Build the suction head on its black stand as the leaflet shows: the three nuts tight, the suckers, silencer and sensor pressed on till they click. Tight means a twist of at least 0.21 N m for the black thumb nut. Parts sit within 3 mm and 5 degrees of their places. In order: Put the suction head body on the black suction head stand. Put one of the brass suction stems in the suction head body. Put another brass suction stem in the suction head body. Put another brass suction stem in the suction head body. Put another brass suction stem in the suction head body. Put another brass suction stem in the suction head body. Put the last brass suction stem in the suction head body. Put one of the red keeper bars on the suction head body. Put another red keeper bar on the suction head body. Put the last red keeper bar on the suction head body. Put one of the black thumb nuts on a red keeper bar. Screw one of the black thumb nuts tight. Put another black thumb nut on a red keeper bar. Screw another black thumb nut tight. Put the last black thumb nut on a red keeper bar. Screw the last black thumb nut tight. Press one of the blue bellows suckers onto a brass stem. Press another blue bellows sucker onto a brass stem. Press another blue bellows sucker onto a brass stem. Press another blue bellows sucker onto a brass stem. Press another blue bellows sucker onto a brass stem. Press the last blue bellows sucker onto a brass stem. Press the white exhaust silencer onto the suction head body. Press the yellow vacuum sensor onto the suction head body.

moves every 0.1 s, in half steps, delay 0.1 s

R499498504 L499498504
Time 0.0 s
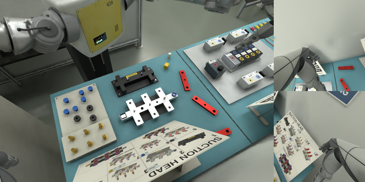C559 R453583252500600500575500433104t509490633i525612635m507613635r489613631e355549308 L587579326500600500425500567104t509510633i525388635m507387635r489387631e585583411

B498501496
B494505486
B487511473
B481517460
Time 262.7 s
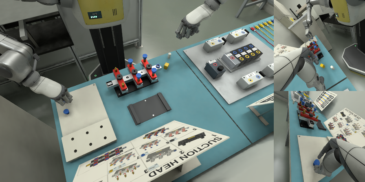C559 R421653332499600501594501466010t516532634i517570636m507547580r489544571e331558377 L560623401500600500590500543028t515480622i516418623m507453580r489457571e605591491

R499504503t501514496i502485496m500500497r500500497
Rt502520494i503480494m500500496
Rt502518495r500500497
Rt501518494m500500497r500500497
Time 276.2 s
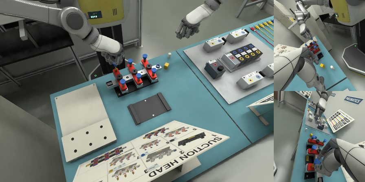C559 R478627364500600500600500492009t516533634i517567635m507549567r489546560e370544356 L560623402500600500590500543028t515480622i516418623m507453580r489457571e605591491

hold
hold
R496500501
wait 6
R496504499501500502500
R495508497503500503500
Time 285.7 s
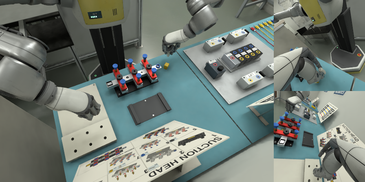C559 R459623304500600500600500492027t514521634i516580635m507547580r489544572e364555354 L539641392500600500600500491003t516463634i518437635m507452570r489455561e606610463

L447446426t501485495m500499497r500499499
L448450428t501485495r500498499
L453462437t501485495
L461478449t501485495
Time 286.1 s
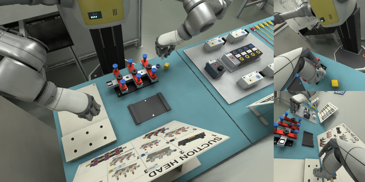C559 R459623304500600500600500492027t514521634i516580635m507547580r489544572e364555354 L530632379500600501600500491003t516463634i518437635m507451568r489453560e601611439

L476496470t501485495
L490508488t501485495
Lt502485495
L499502503t502485495
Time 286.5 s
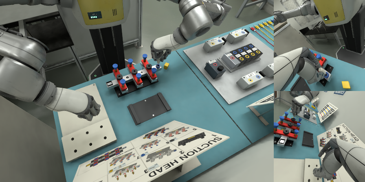C559 R459623304500600500600500492027t514521634i516580635m507547580r489544572e364555354 L527633375500600500600500491003t516463634i518437635m507451568r489453560e599613434

Lt502485495
Lt502485495
Lt502485495
Lt502485495
Lt502485495
Lt502485495
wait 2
L504504499499500504500
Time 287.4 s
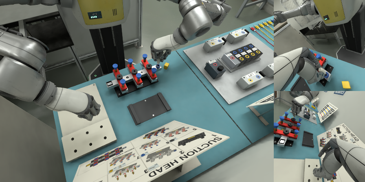C559 R459623304500600500600500492027t514521634i516580635m507547580r489544572e364555354 L527633375500600500600500492003t516463634i518437635m507451568r489453560e599613434

L508512498501500508500
L506512498
L498508501501500502500
L494506502
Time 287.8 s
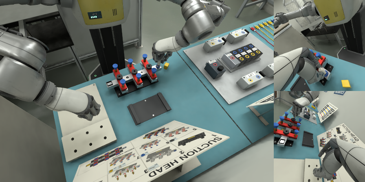C559 R459623304500600500600500492027t514521634i516580635m507547580r489544572e364555354 L528635374496600500600504492003t516463634i518437635m507451568r489453560e599615436

L496506501
L498504501
L499504503
L499502503
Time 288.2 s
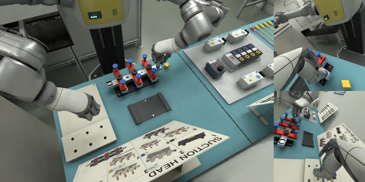C559 R459623304500600500600500492027t514521634i516580635m507547580r489544572e364555354 L527637374496600500600504492003t516463634i518437635m507451568r489453560e599616436

hold
hold
L499502503
L501504502
